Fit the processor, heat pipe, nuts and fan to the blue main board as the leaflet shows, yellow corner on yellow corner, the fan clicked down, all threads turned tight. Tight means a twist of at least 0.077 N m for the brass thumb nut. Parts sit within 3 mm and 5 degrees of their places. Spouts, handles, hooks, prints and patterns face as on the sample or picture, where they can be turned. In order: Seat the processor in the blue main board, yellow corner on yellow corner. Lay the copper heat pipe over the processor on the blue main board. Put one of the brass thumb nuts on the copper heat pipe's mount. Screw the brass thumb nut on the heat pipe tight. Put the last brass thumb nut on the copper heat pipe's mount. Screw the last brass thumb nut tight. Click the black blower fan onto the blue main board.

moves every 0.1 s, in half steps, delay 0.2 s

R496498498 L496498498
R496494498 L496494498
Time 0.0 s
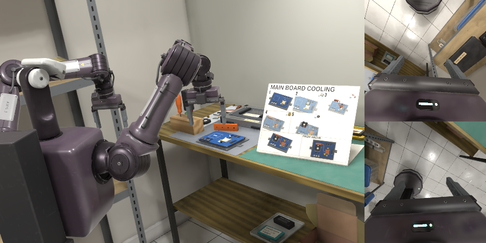C518 R505616589500600500596500470110e491546514 L410619628500600500404500529110e348546582

R497484500e498486507 L499484498e504488502
R499470498e501472507 L499472498e505474504
R498458497e499462506 L496460498e504464502
R498448497e493458508 L496450498e508460497
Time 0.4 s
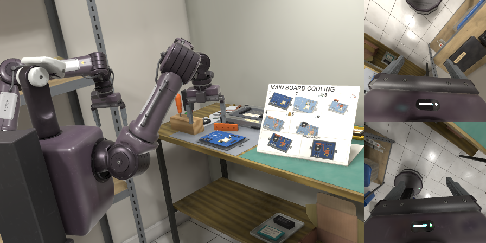C518 R505613590500600500596500470110e491543515 L411615628500600500404500529110e348543582

R496448498e493456508 L496448498e509460498
R496456498e499458508 L498456497e507462502
R497458500e499460508 L499458498e507460502
R499458498e499460508 L499460498e506460501
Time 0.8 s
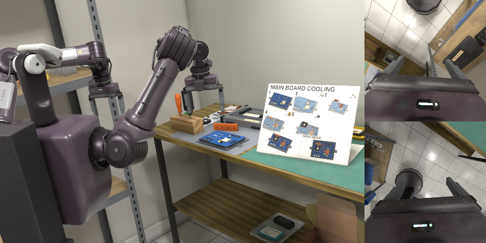C518 R505602589500600500596500470110e490533515 L410605628500600500404500529110e348534581

R498458497e499460506 L498460497e504462502
R496460498e499460506 L496460498e504462505
R496456498e499458508 L496456498e505460504
R499454498e499458508 L496456498e506460501
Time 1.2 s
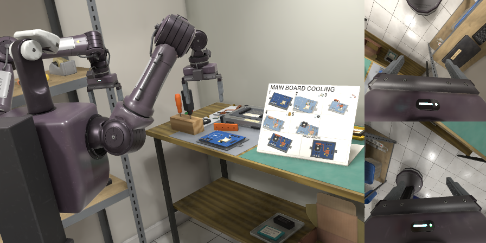C518 R505592589500600500596500470110e490524515 L410595628500600500404500529110e348525581

R497456500e499460508 L498458497e506462501
R496462498e501462507 L499464498e505464504
R496472498e506466505 L497472500e502466509
R498486497e506480505 L496486498e501482507
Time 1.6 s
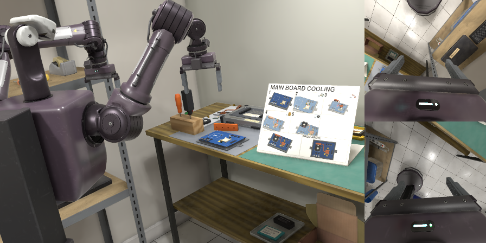C518 R505583589500600500596500470110e490515515 L411586628500600500404500529110e348516581

hold
hold
R497496500
hold
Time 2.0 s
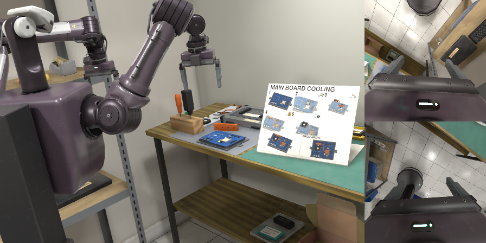C518 R505583589500600500596500470110e491513514 L411585628500600500404500529110e348513582

hold
B502500497
B507500489
B514500478
B522501467
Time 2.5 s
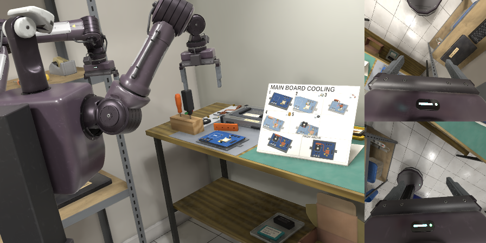C518 R506582588500600500595500469110e492513514 L412585628500600500405500531110e349513584

B528501457
B533500449
B537499442
B541499435
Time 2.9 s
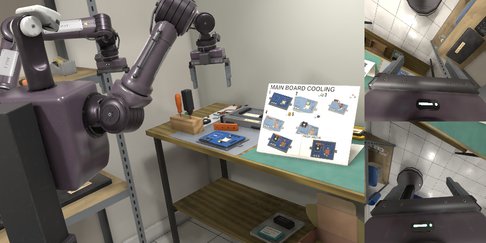C518 R517582586500600500591500459110e496513513 L428585635500600500408500540110e363513599

B545500429
B547499426
B549499424
B549499423
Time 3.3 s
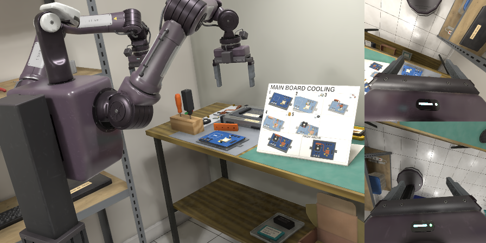C518 R538582574500600500581500442110e502513507 L460585641500600500419500558110e391513620

B549499424
B547499426
B545499430
B542499434
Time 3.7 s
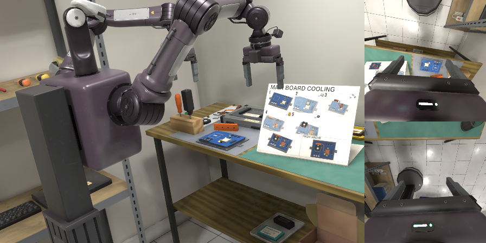C518 R561582556500600500563500423110e508513500 L503585640499600500436500577110e425513636

B538499440
B533500448
B528500457
B522501466
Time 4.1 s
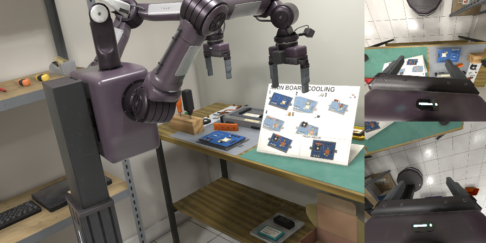C518 R573583538500600500548500412110e511513493 L532585632499600500452500588110e455513642

B515501476
B508500486
B504501496
B506505500
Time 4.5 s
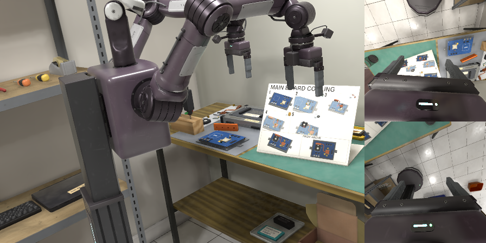C518 R577583531500600500541500409110e511513491 L544585627499600500459500591110e467513644

B513511501
B522517500
B529523500
B536529500
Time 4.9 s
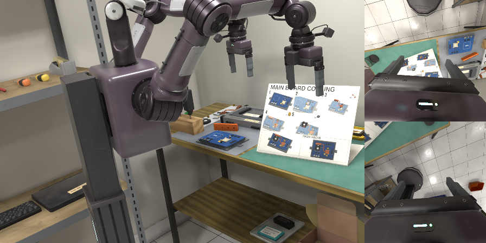C518 R578582534500600500541500409110e515513498 L545584630500600500459500591110e471513650

B541533500
B544535500
B545536500
B545537500
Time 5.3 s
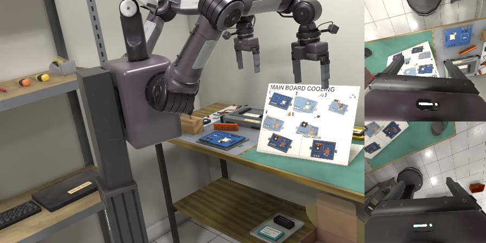C518 R591583557500600500541500409110e525513517 L557585653499600500459500591110e481513669

B545536500
B543534501
B539531501
B534527500
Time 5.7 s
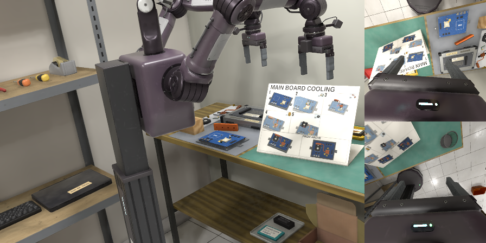C518 R602582579500600500541500409110e536513539 L568585676500600500459500591110e492513692

B529523500
B521517500
B513511500
B506505500
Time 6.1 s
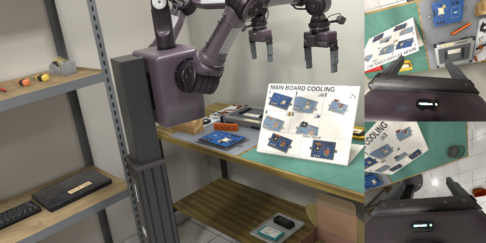C518 R609582593500600499541500409110e544513554 L575585690500600500459500591110e499513707

hold
hold
hold
hold
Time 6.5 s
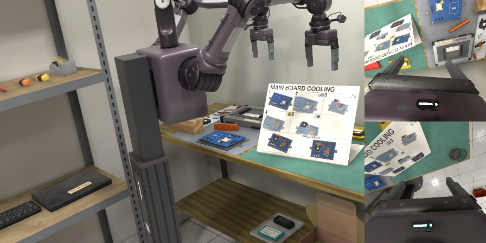C518 R610582595500600500541500409110e545513556 L576585692500600500459500591110e500513708

hold
hold
hold
hold
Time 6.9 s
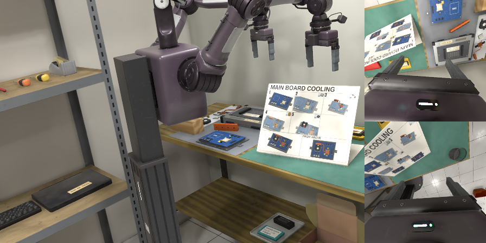C518 R610583596500600500541500409110e545513556 L577585692499600500459500591110e500513708

hold
L491506507
L487514519
L476526536
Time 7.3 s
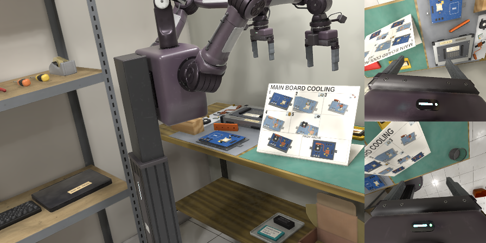C518 R610582595500600500541500409110e545513556 L576585692500600500459500591110e500513709

L464538554500496500460
L453552569500492500460
L444562580500488500460e463524572
L442568586500484500500e457528571
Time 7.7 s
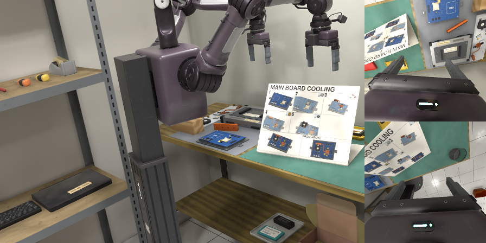C518 R610582595500600500541500409110e545513556 L570594703500600500456500590110e495516721

L442568588500480500460e455532567
L442568588500480500460e457542567
L440568588500480500465e457554569
L440570590500480500500
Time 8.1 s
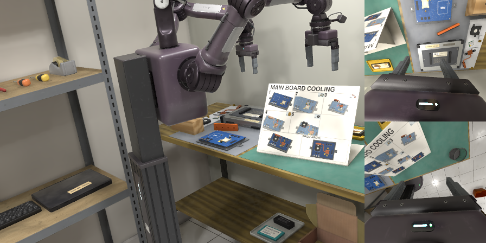C518 R610582596500600500541500409110e545513556 L559607720500600500446500584070e484523737

L442570590500482500500e454558555
L442568588502482500500e455560549
L442568586502480500500e453558541
L442568586500480500500e453566537
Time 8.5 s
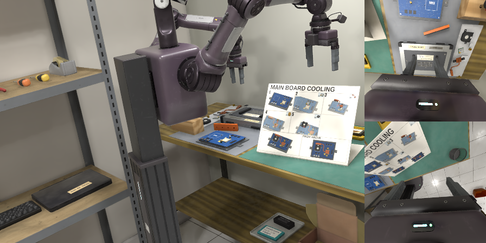C518 R610582596500600500541500409110e545513556 L545625742500600499433500574038e473536750

L444568586500480500500e452570533
L444568588502480500500e456566525
L444570586502482500500e463558518
L446572583502482500500e467558514
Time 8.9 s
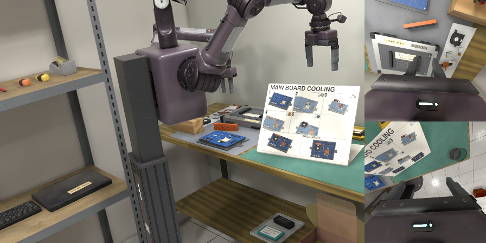C518 R610582596500600500541500409110e545513556 L533640762500600499422500563038e461551757

L449572577502480500500e477550509
L456570565500480500500e486542505
L464564552500484498500e496538504
L476556534502488498500e498530504
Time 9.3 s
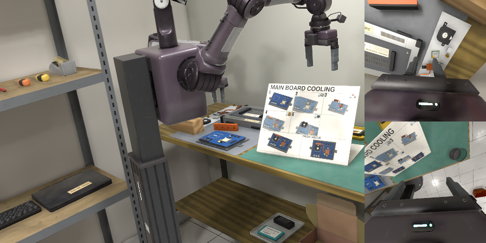C518 R610582596500600500541500409110e545513556 L523655777500600500415500552038e455562759

L485546521502492500500e510520503
L493532508e512516503
L498520500e512512501
hold
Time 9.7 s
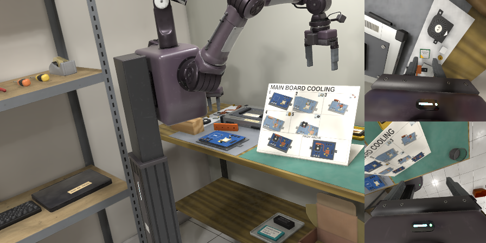C518 R610582596500600500541500409110e545513556 L518667785500600500411500545038e455568760

L500500496
hold
hold
hold
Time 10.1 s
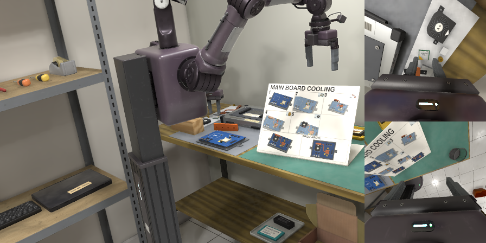C518 R610582596500600500541500409110e545513556 L518669784500600500411500545038e455568760

hold
L498496498
hold
L498496496
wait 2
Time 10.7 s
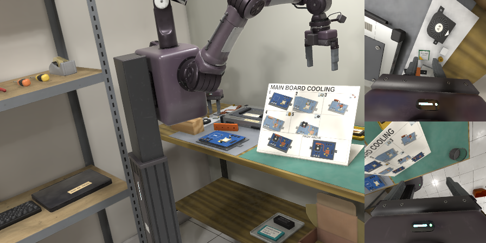C518 R610582596500600500541500409110e545513556 L518669784500600500411500545038e455568760

hold
L500506496
L501514492
L501520492
L500524496e510516503
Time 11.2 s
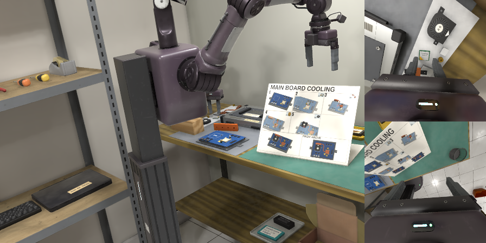C518 R610582596500600500541500409110e545513556 L518670784500600500411500545038e456569760

L498520498
L498512498
hold
hold
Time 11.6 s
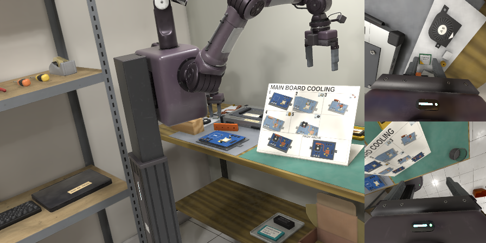C518 R610582596500600500541500409110e545513556 L519674783500600500411500545038e457571760

L498498498500500498487
hold
hold
hold
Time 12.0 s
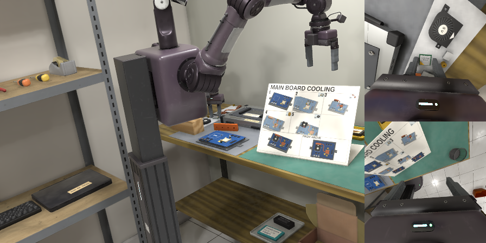C518 R610582596500600500541500409110e545513556 L519675783501600500411501545038e456571760

hold
hold
hold
L498498498500500500497
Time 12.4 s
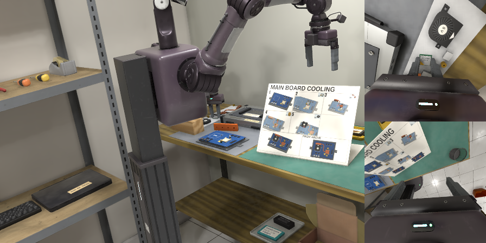C518 R610582596500600500541500409110e545513556 L518675783501600500411501545027e456571760

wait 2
L500490498
L500478496
L500462494502504500500
L503448486502512500500
L516442469500532500500
L525448450500552502500
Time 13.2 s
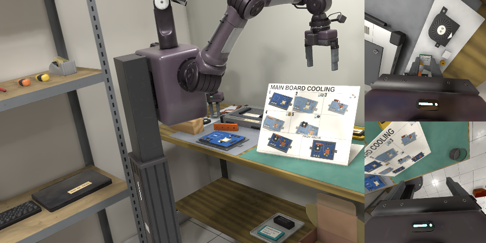C518 R610582596500600500541500409110e545513556 L519668782501600500413501549027e454570760

L539456426500574502500
L546468411500588500500e536480500
L551478403500594500500e548478499
L551486401500594500500e556480498
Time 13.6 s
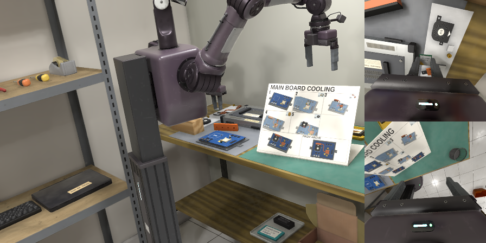C518 R610582596500600500541500409110e545513556 L526659770500600500442500581027e457566760

L549494401500594500500e565484494
L549496401500596500500
L545498399500596500500
L541498395500596500500
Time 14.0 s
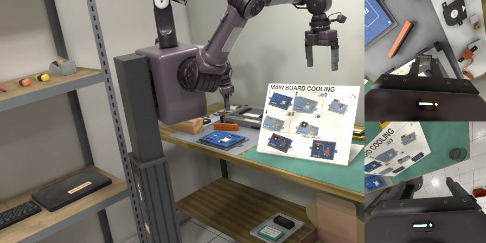C518 R610582596500600500541500409110e545513556 L537657749500600500510500599027e470562759

L529498394500594500500e572484479
L517498391498594500500e568480474
L501498394498594500500
L483498397500596500500
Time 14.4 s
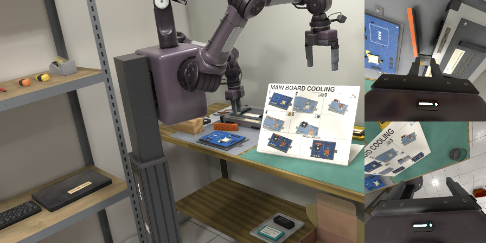C518 R610582596500600500541500409110e545513556 L545657723500600500580500560027e485559754

L462500405500596500500
L443500416500594500500e525484484
L433502425500594500500
L430508433500594500500
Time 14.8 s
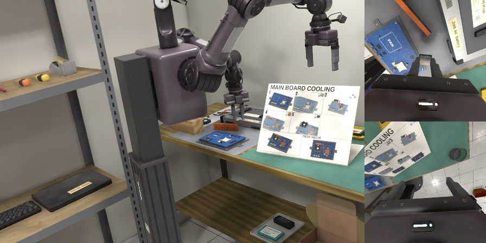C518 R610582595500600500541500409110e545513556 L540657704500600500600500501027e493556750

L440516444500586500500
L451524455500574500500
L468530470500552502500e529508486
L481532485500530502500
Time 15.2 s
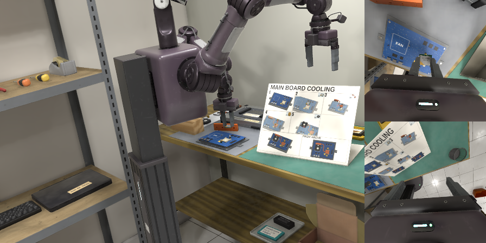C518 R610582595500600500541500409110e545513556 L525660689500600501574501433027e498556748

L492526493500514500500
L496516498
L498506502
hold
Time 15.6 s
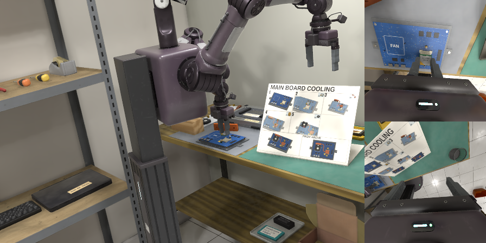C518 R610582595500600500541500409110e545513556 L523666687499600501563501423027e502559746

hold
hold
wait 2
L496500502
hold
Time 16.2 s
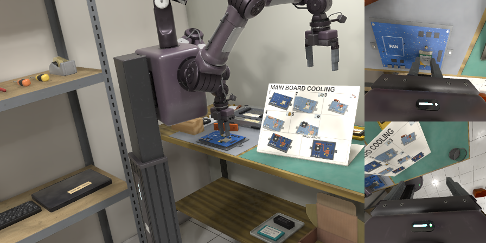C518 R610582595500600500541500409110e545513556 L523666687500600501564501423027e501559746

hold
hold
L500504500498500498500
L500508500498500496500
L500510498500500494500
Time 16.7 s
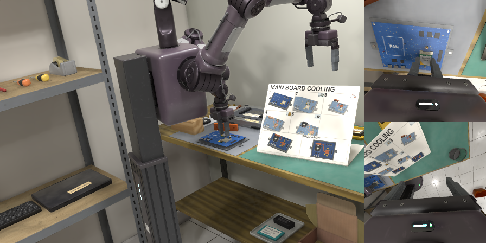C518 R610582595500600500541500409110e545513556 L523667688500600500564500423027e501559746

L500512498501500492500
L500512500499500492500
L498512500
L498510500500500498500
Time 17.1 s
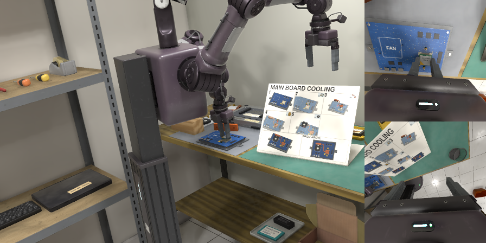C518 R610582595500600500541500409110e545513556 L524669687505600500564497423027e500561747

L498506500
L498502500
L498502500
L496502500
